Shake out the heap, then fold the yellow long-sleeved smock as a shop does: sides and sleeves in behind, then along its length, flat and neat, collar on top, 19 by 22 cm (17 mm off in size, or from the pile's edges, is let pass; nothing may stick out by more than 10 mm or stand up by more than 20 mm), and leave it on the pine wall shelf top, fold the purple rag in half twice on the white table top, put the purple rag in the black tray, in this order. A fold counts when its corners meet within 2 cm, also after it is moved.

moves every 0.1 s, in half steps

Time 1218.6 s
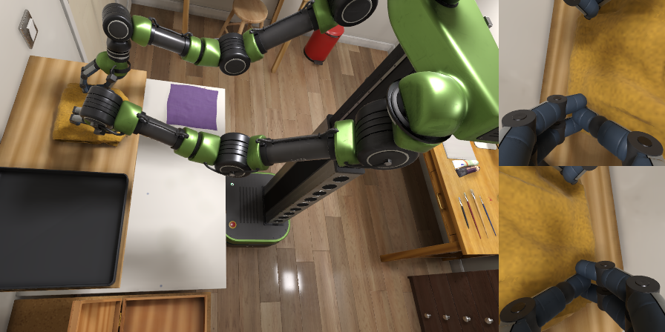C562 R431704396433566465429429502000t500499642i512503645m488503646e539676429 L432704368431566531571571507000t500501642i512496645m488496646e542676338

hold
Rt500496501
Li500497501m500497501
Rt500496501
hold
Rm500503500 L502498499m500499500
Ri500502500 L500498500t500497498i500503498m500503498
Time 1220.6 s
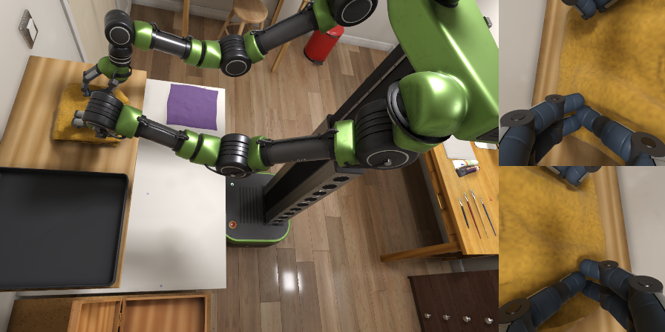C562 R431709396433566465429429502000t500495643i512506646m488506647e540678429 L432709368431566531571571507000t500502642i512495646m488495646e543677338

R506542500t500514492i500487494m500488494 L506542498t500480487i500518490m500518490
R506538500t500523485i500480489m500480489 L506538500t500489493i500511494m500511494
R506528500t500522486i500481489m500481489 L504526501t500488494m500511495
R504516499t500519488 L504516501t500481488i500517491m500517491
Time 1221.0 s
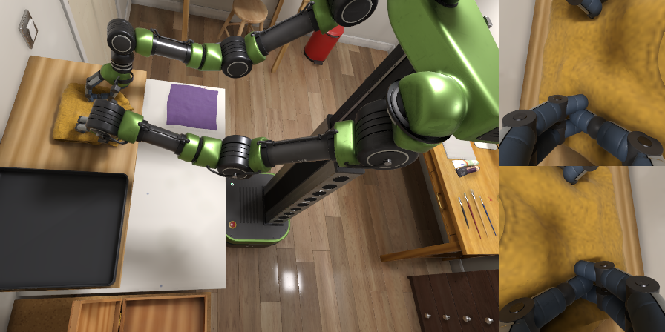C562 R431716396433566465429429502000t500502639i512502644m488502644e542679429 L432716368431566531571571507000t500498640i512497644m488497644e544679338

Rm500483490
R502504499i500483491 Lm500518490
Rt500517489 Lt500481488
L502500499i500518490
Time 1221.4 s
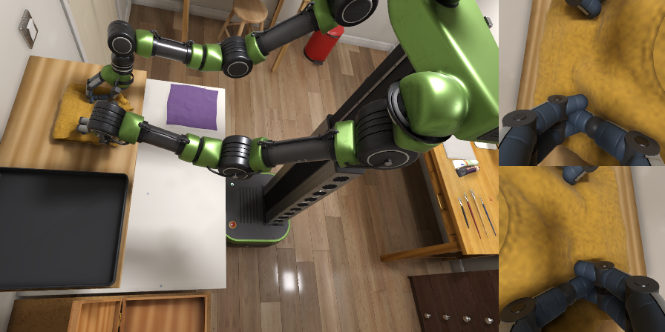C562 R431717396433566465429429502000t500502639i512501644m488502644e542679429 L433717368431566531571571507000t500496640i512497644m488497644e544679338

Rt500518489m500482490 Lm500519490
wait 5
R502494501 L502494499
R502486501 L502486499
R502472499 L502470499
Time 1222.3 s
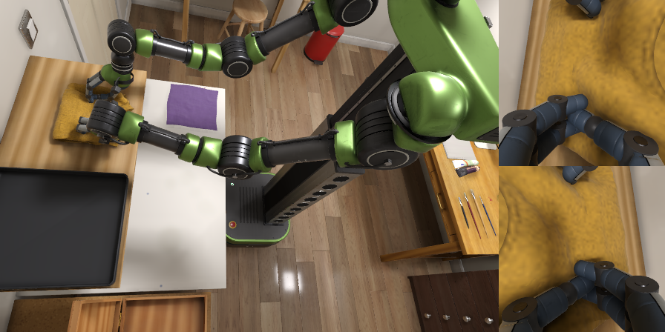C562 R432716396433566465429429502000t500503640i512502644m488502644e542679429 L433716368431566531571571507000t500496640i512497644m488497645e544679338

R502458499 L500458500
R500448500 L500450500
R500448500 L500448500
R499458502500504500500 L499456496498496501500m500518490
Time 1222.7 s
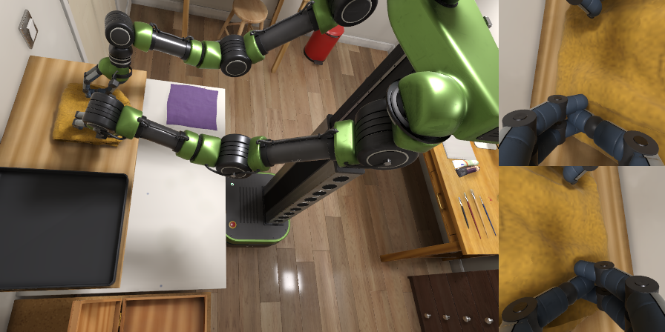C562 R431708396433566465429429502000t500503640i512502644m488501644e540678429 L432708368431566530570571507000t500496640i512497644m488497645e543677338

R496468507502508501500 L497468490498492501500
R489478520502512501500 L492478477496488501500
R482484532505516503500 L486484464496484501500t500483488
R477488544505518503500 L478488450495482504500
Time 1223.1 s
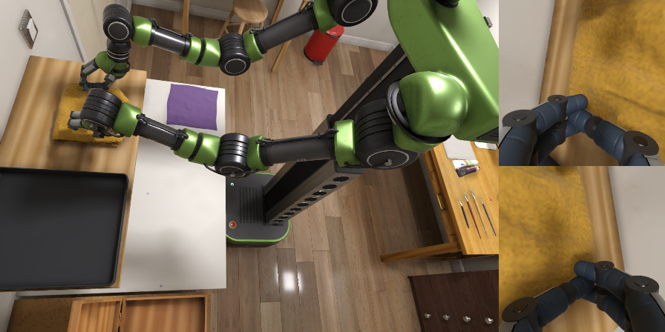C562 R429705400430566471430429506000t500503640i512502644m488501644e539676429 L430705363429566524570571510000t500496640i512497644m488497645e542676338

R472490549505518503500 L474490443495482504500
R470492550504518501500t500515490i500484491m500484491 L474492443494482502500t500488492i500514493m500514493
R468494548504518501500t500510494i500489494m500489494 L472494445494482502500t500493496i500509496m500509496
R465500545504520501500t500504498i500494497m500494497 L468502453496482501500t500499499i500504499m500504499
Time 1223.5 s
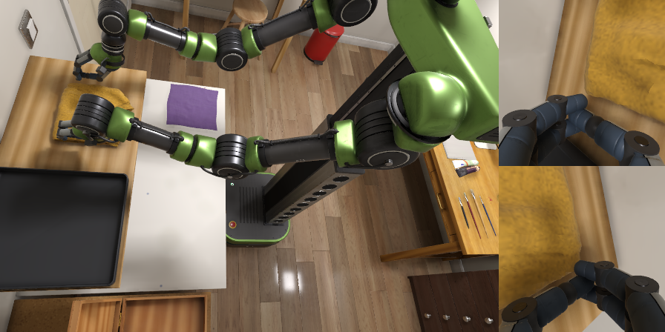C562 R423704408427566480432428511000t500502640i512502644m488502644e537673431 L425704354426566515567572515000t500497641i512496645m488497645e539674336

R463508537502520501500t500498501i500499500m500499500 L464508458498480501500t500505502i500499501m500499501
R462520533502520501500t500493504i500503502m500503502 L463520465500480500500t500507502i500497501m500497501
R462526527501520502500t500494503i500503501 L464526468500480500500t500506502
R472534520500516500500 L473534478500484500500
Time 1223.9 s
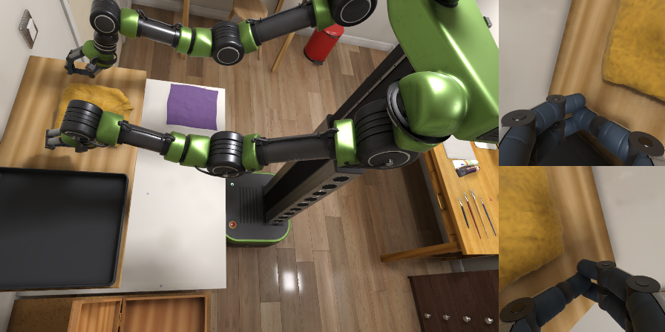C562 R416708414425566489434427518000t500499642i512504646m488504646e533669432 L418708348425566506565572522000t500500641i512495646m488495646e536669334

R482538511500512500500m500502500 L484538488501488502500
R493542504t500495502 L495542495
R500540500 L500540500m500498501
R503532497i500502501 L502532501500498500500i500498501
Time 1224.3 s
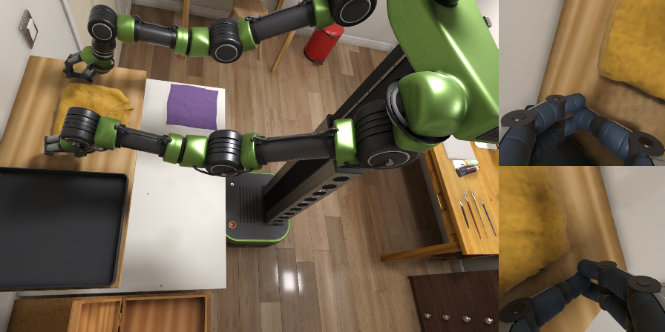C562 R414715415425566492434427521000t500499642i512505646m488505646e531666431 L416715347424565503564573525000t500500641i512495646m488495646e534667334

R503524497t500495502 L503524503t500505502
R503512497 L503512503
R505506495 L504504505m500498500
R506500490t500495501 L503500510t500502501
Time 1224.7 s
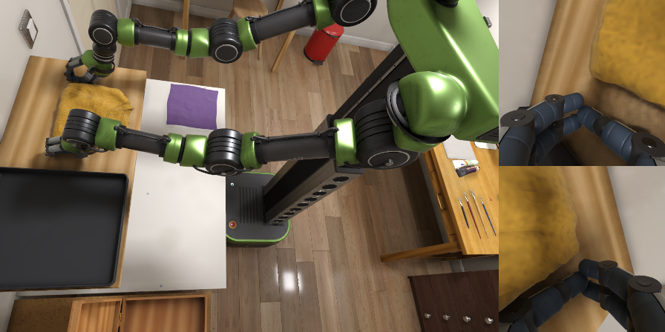C562 R414717414425566492434427521000t500496643i512506647m488506646e531666431 L416717348425566503564572526000t500504643i512493647m488493647e534667335

R505498486t500497501 L504498513t500496498i500504498m500503498
R504496484t500503498i500496498m500497499 L504498515t500485492i500513494m500513494
R504496484t500515492i500487493m500488494 L504498515t500476485i500520489m500520489
R506498484t500524485i500480489m500480489 L504498515t500480487i500517490m500517490
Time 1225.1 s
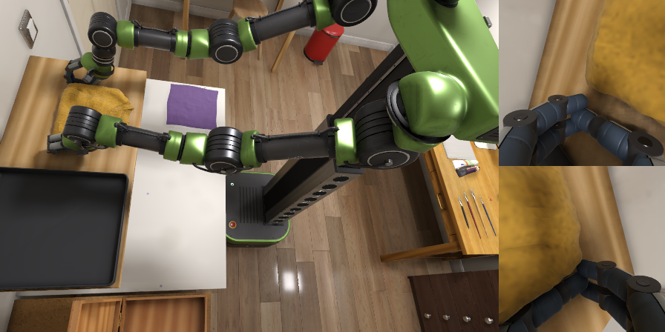C562 R414717411425566492434428521000t500498641i512503645m488503645e531666430 L416717350425566503564572526000t500498640i512497645m488497644e534666336

R506498484t500522486i500481489m500481489 L503496518t500489493i500511494m500511494
R505498482t500519488 L503498518t500496498i500505498m500505498
R504498484 L505498517t500502501i500500501m500500501
R505498486 L506498513t500507503i500496502m500496502
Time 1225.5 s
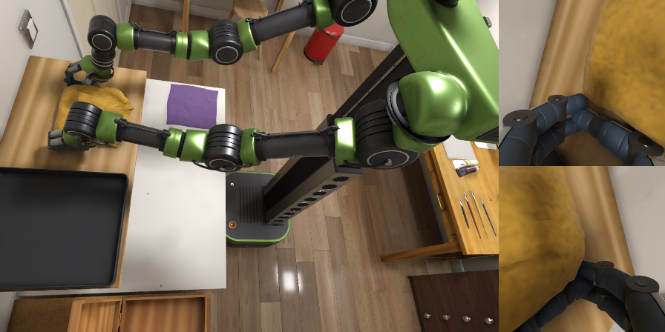C562 R414717409425566492434428521000t500502639i512501644m488502644e531665429 L416717353425566503564572525000t500500641i512496646m488496646e533665337

Rm500483490 Lt500503503
R505496495t500518489i500483490m500482490 L503498503t500493497i500506497m500506497
Lt500482490i500515492m500515492
Lt500478485i500520488m500520488
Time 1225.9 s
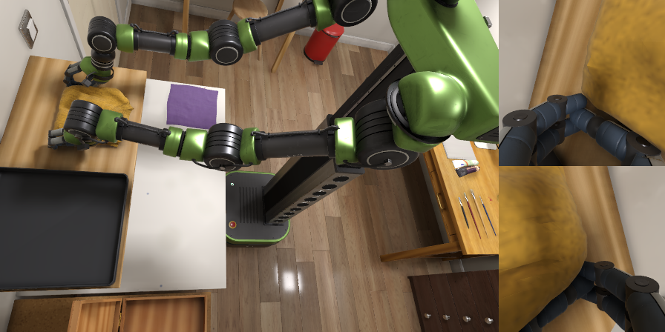C562 R414717408425566492434428521000t500502640i512501644m488501644e531665428 L416717354425566503564572525000t500497640i512496645m488496645e533665338

L504496501t500480487m500519489
Li500518490
hold
Lt500481488m500518490
hold
R506498500 L506498500i500518490
hold
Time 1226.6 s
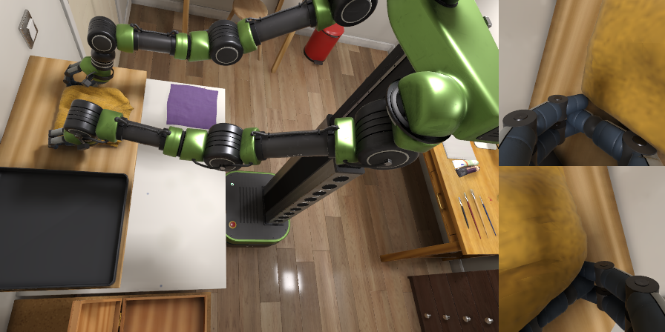C562 R414717408425566492434428521000t500503640i512501644m488501644e531665428 L416717354425566503564572526000t500495640i512497645m488497644e533665338

hold
hold
R505496505 L505498495
R507496510 L508498490
R509498518 L509498481
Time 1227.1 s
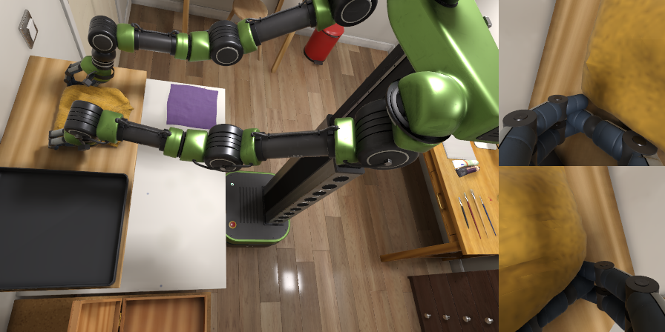C562 R414717409425566492434428521000t500503640i512501644m488501644e531666428 L416717353425566503564572525000t500495640i512497645m488497644e534666338

R511498526 L513496473
R516498527 L518496474
R519496524 L521496478
R523498516 L523498485
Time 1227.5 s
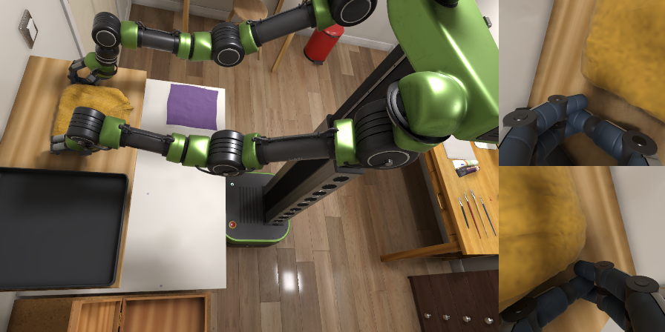C562 R416717413425566492434427521000t500503640i512501644m488501644e533669431 L418717349425566503564572526000t500495640i512497645m488497644e536669336

R527500513 L528498490t500484488
R530500510 L531500493
R535500507 L536500494t500485490i500517491m500517491
R537498504 L536500496t500491493i500511494m500512494
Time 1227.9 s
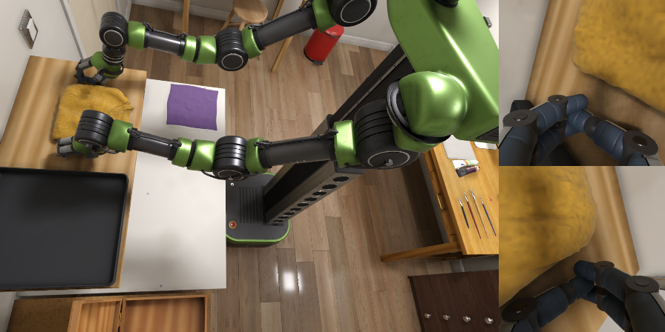C562 R421717414425566492434428521000t500503640i512501644m488501644e537674432 L423717348425566503564572526000t500495640i512497645m488497645e540674335

R538500504 L539500498t500497497i500507497m500507497
R540500501t500513492i500487493m500487493 L539500499t500502501i500502500m500502500
R539500499t500507496i500492496m500492496 L539500499t500507503i500497501m500497501
R539500498t500501500i500497499m500496499 L538500502i500497501m500497501
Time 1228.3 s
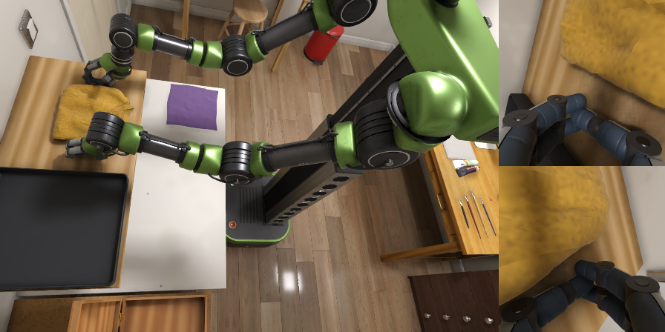C562 R427718415425566492434427521000t500502640i512502645m488502645e542680432 L429718348425566503564572525000t500499641i512495646m488495646e545680334

R539500498t500496502i500501501m500501501 L538500504
R536498496t500493503i500503502m500503502 L537500506t500505502
R534500495m500502501 L534498509i500498501
R526498491 L526498511t500506502
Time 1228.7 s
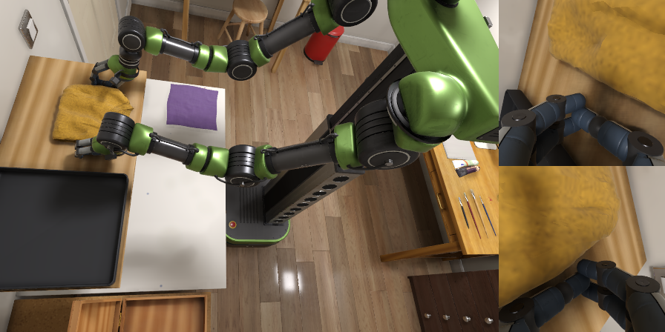C562 R432718414425566492434428521000t500498642i512504646m488504646e547684432 L435718349425566503564572526000t500499641i512495646m488495646e550685335

R522500488i500502500m500502500 L521498515m500498501
R517498479 L514500521
R513498473 L511500526i500498500
R510498475 L507498525
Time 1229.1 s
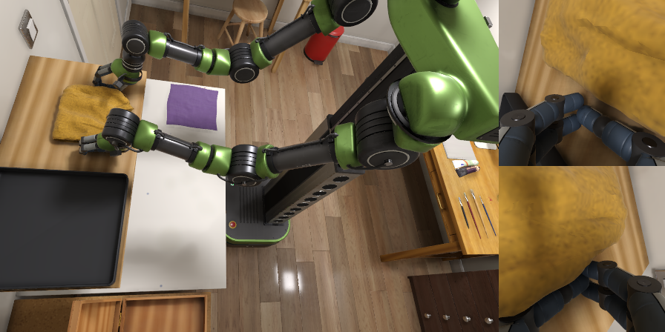C562 R435718411425566492434427521000t500497642i512505646m488505646e549686431 L437718352425566503564572526000t500504643i512493647m488493647e552686336

R507498479t500506497i500493497m500493497 L506498521t500496499i500503498m500504498
Rt500517489i500484491m500484491 Lt500485492i500513494m500513494
Rt500523485i500480488m500480488 Lt500474484i500520489m500520488
Ri500481489m500481489 Lt500476485i500520489m500520489
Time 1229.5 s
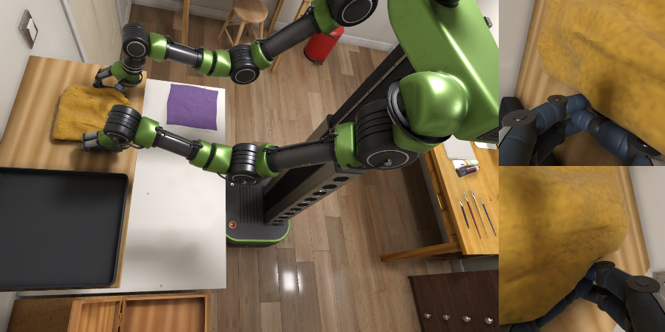C562 R435718409425566492434428521000t500502640i512502644m488502644e550686430 L437718354425566503564572525000t500497640i512497644m488497644e552686337

Rt500518488 Lm500518490
Rt500517489 Lt500481488
hold
Rt500518489 Lt500481488m500518490
hold
R500498500 L500498500
Li500518490
hold
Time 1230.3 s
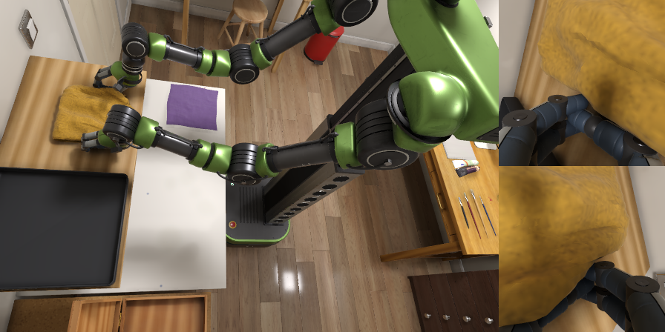C562 R435718409425566492434428521000t500503640i512502644m488501644e549686430 L437718354425566503564572526000t500495640i512497644m488497644e552686337

hold
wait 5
R504500505 L505498495
R505498511 L505498488
R508498523 L509496479
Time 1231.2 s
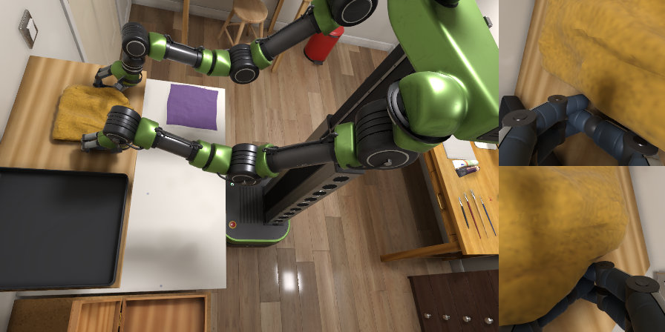C562 R435718410425566492434428521000t500503640i512502644m488501644e549686430 L437718353425566503564572526000t500495640i512497644m488497644e552686337

R512494530t500517489i500483491 L513494472
R521492530t500509495i500490495m500490495 L524492473498502501500t500491493i500510494m500511494
R528486526500498500500t500492502i500505500m500505500 L531488477498504501500t500509502i500496500m500496500
R537484521500494500500t500480505i500515502m500515502 L541484482500506500500t500522505i500486502m500486502
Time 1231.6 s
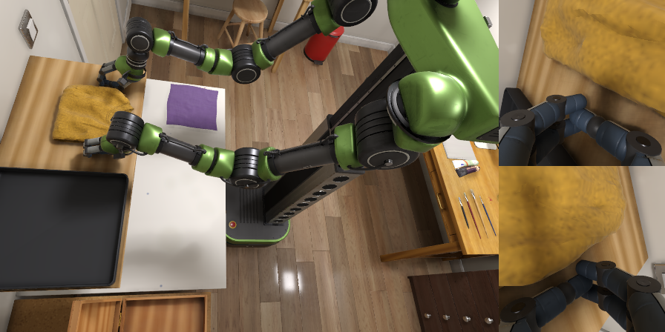C562 R438717414425566492434428520000t500500640i512504644m488504645e552688432 L440717349425566504564573524000t500499640i512495644m488495645e555688335

R547478518500492500500t500480505i500515502m500515502 L546478485500508500500t500522505i500486502m500486502
R551476513500492500500 L551476490500508500500
R555478510500492500500i500505501m500505501 L554478493500508500500t500506502i500496501m500496501
R554480506499492502500t500493500i500507500m500507500 L555482495501508502500t500507500i500493500m500493500
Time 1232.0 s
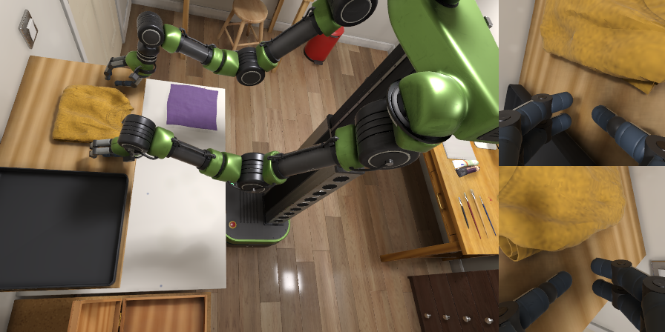C562 R446713416426566488433427517018t500481645i512517647m488517647e557692434 L448713348425566507565573521019t500519646i512483647m488483647e560692333

R552484502499492504500t500494500 L551484498501508504500t500506500
R551488498498490507500 L551488503502510506500i500495500
R550490494498490509500 L549488505502510508500
R551490490498490509500 L550490509501510510500
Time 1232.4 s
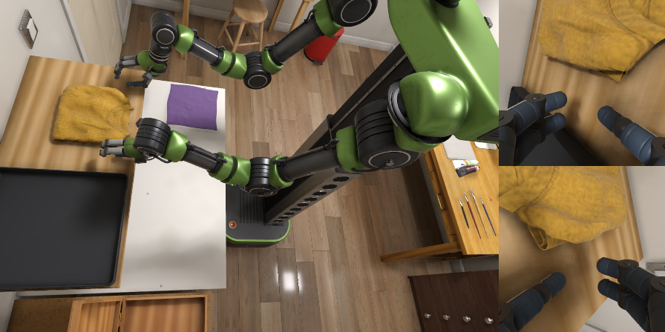C562 R454711416424563483435425514029t500476645i512523646m488523646e564696435 L456711348423563512564575519030t500524645i512477646m488477647e567696332

R551492488498490509500 L551492511501510510500
R552492484498488509500 L550492517501512510500
R551492482496488509500 L549492520503512510500
R550494478496488509500 L548494524503510510500
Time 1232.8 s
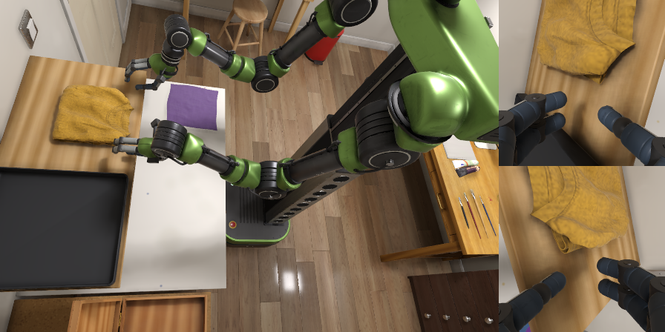C562 R462710413422558477438422511029t500476645i512523646m488523646e572700436 L464710351421558517561578515030t500524645i512477646m488477647e575700332

R549496474496490509500 L549496526503510510500
R546496473498490509500 L545498527502510508500
R543496474498492509500 L540496526502510508500
R533498478500494506500 L531496521
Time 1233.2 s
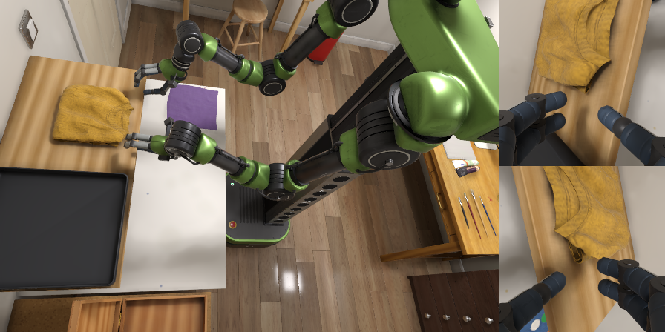C562 R469709409420554473442419509029t500476645i512523646m488523646e580703436 L471709355419554522558581513030t500524645i512477646m488477647e583703332

R522498483499496504500 L523498514501504504500
R512498490
hold
R504500499
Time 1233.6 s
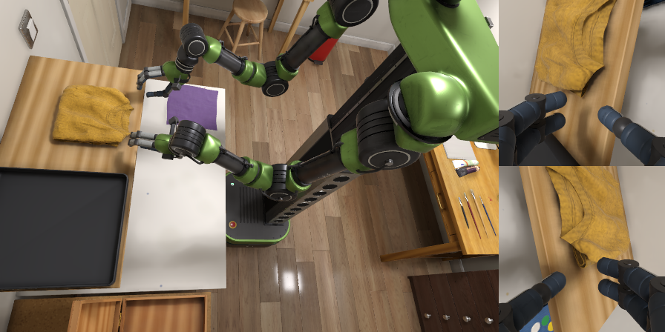C562 R471709407420553472443418509029t500476645i512523646m488523646e582704436 L473709357419553523557581513030t500524645i512477646m488477647e585704332

hold
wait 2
R501500498500498500500t500497500i500503500m500503500 L503500503500502500500t500503500i500497500m500497500
R501502496 L500504506
R497508490499494498500 L495508514500506500500
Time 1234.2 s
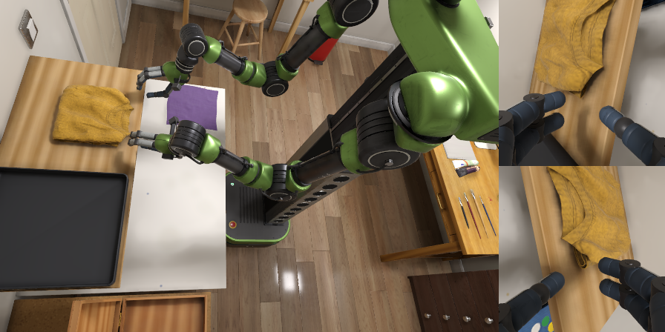C562 R471710407420553471443418508033t500474645i512525646m488525646e582704436 L473710357419553524557581512034t500526645i512475647m488475647e585704332

R494512485499492498500 L491512519499508498500
R491514484499492496500 L490512524501508498500
R489514482499492496500 L488514524501508498500
R487512485499490496500 L487512522501508498500
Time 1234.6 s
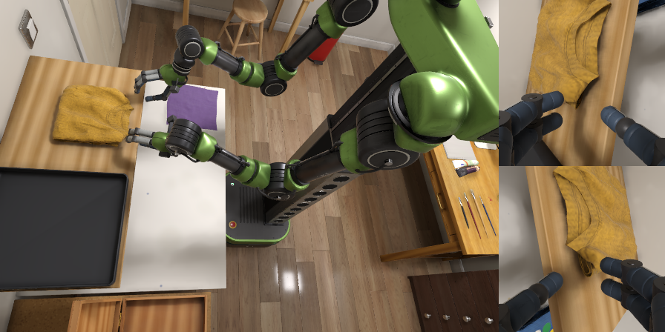C562 R470712404423554467441420506035t500473645i512526646m488526646e580703435 L471712361421554528558581510036t500527645i512474647m488474647e583703333

R486510485499490498500 L484510519501510498500
R484508488499490498500 L485508514501510498500
R485506490499492498500 L484508511501510496500
R483504492499494498500 L483506507
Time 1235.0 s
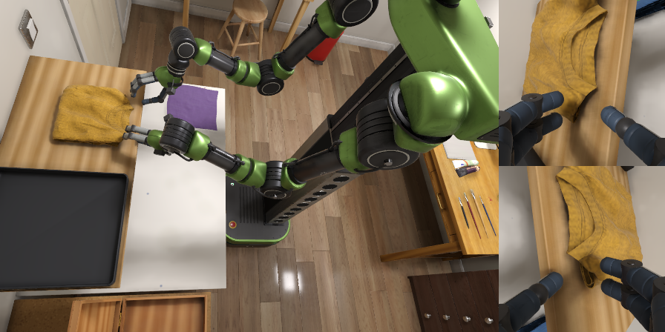C562 R467714402425555463440420503035t500473645i512526646m488526646e577702435 L468714363423555532560580508036t500527645i512474647m488474647e580702333

R483504492499496496500 L481504505
R482504495 L480502503499502498500
R480502495 L480500503
R478502496501500498500 L480500501499500498500
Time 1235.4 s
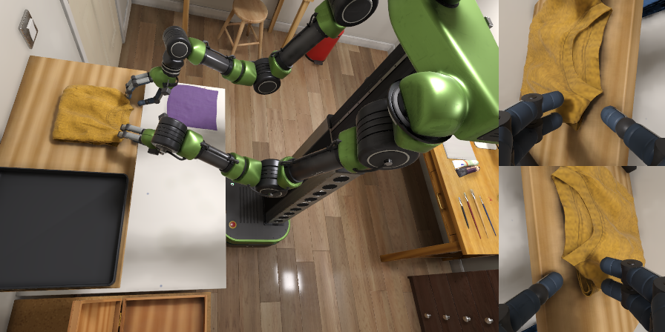C562 R463715401427556461438422502035t500473645i512526646m488526646e573701434 L464715364425556533562579506036t500527645i512474647m488474647e576700334

R476500496 L478502502499500498500
R474500495501500498500 L475500501499500496500
R472500497 L475500501
R470500498499500498500 L473500501
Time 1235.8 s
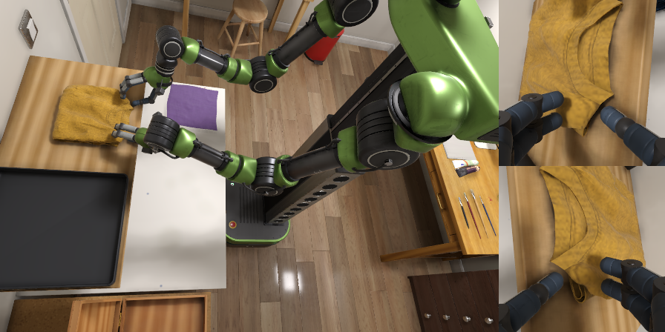C562 R459715400428558462437422502035t500473645i512526646m488526646e569699434 L460715365426558533563578506035t500527645i512474647m488474647e572699334

R471500500 L473500501501498498500
R475500499499500498500 L477500500
R483500498 L484500500
R492500500 L492500500500500500500
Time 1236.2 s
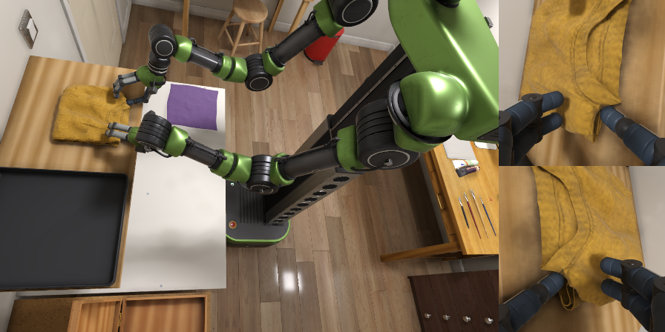C562 R454715400429558461436423502034t500474645i512526646m488526646e564696433 L456715365426559533564577507035t500526645i512474647m488474647e568697335

Rt500498500
Rt500498501 Lt500502501
hold
Rt500498501
hold
R500500500501502498500t500502500i500498500m500499500 L502502499499500498500t500498500i500502500m500502500
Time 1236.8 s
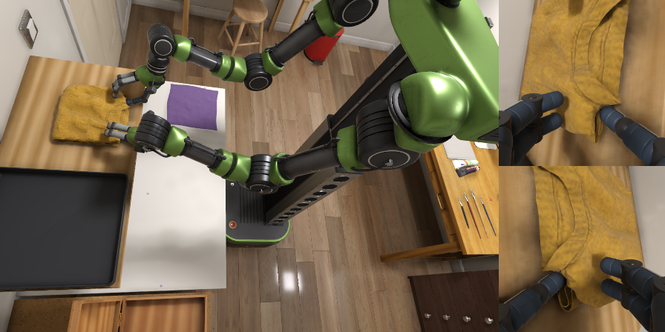C562 R454715400429559462436423502035t500474646i512526646m488526646e564696433 L456715365426559533564577506035t500526646i512474647m488474647e567696335

R500502500503502495500t500506498i500496499m500496499 L502502499499500496500t500494498i500504499m500504499
R500502500502502493500t500511497i500492498m500492498 L501502502498498492500t500489497i500508498m500508498
R501502498502502491500t500514495i500489497m500489497 L501502502500498492500t500484494i500513496m500513496
R504502499502502491500t500517494i500486496m500486496 L502502501499498490500t500479491i500517494m500518494
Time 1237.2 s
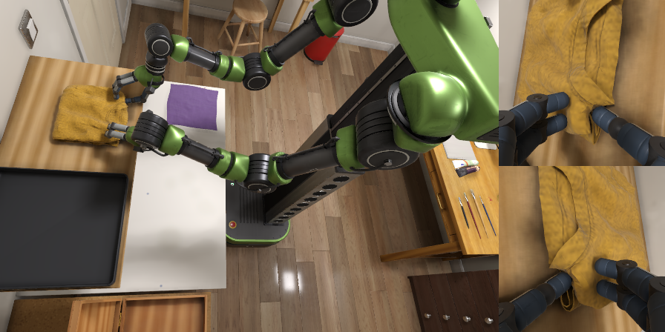C562 R453716400430562463433426502018t500484643i512519645m488519645e562695433 L455716365428562532566574506017t500516643i512482645m488482645e566696335

R504502499502502491500m500489497 L504502501499498490500t500485494i500513496m500513496
R504500499502502491500t500508498i500492499m500492499 L504502501497498490500t500493498i500508498m500508498
R504500499502502491500t500501501i500497500m500497500 L504500501497498490500t500500502i500502501m500502501
R504502499503502489500i500498500m500498500 L504502499499498490500t500500502i500501501
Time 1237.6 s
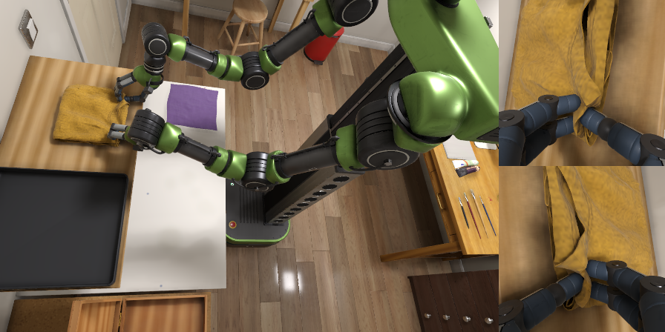C562 R454716400433565464430429502001t500492640i512511644m488511644e560694432 L456716365431566531570571506000t500507640i512491643m488490643e564694336

R504504499503502489500t500499502i500499501m500499501 L504502499499496490500t500502502i500499501m500500501
R504502499502502491500 L502502499500496492500t500501501i500500501
R504502499502502491500 L504502501498498492500t500502502m500500501
R504502499t500505499i500495499m500495499 L504502501t500497500i500502500m500503500
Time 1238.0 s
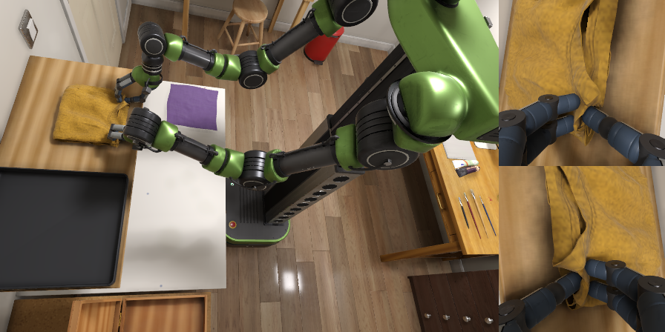C562 R454717400437570466426433502003t500491643i512511645m488511645e558693432 L456717365434570529574567507003t500509642i512490644m488489644e562693336

R504502501t500504499i500496499 L504502501499500496500t500495498i500504499m500505499
R506502500t500508496i500492497m500492497 L504502501t500489495i500509497m500510496
R506502500 L506502500t500491496i500508498m500509497
R506502500t500513493i500488495m500488495 L506502500t500486493i500512496m500513495
